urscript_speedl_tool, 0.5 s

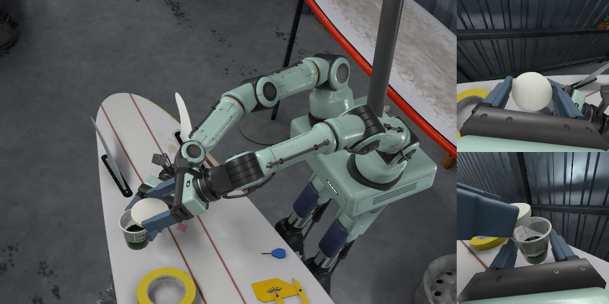R -153 1004 855, -47 17 -86, -88 0 48, 64. L -118 931 844, -84 55 0, 2 2 100, 80. Camera 2061, 3 67 74, 100 -5 0

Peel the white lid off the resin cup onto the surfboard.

speedl(in_tool([0.000, 0.001, 0.000, 0.00, 0.00, 0.00]), a=5) # right
rq_move(107) # right
speedl(in_tool([-0.189, -0.024, -0.067, 0.08, -0.14, -0.05]), a=5) # left
rq_move(60) # left
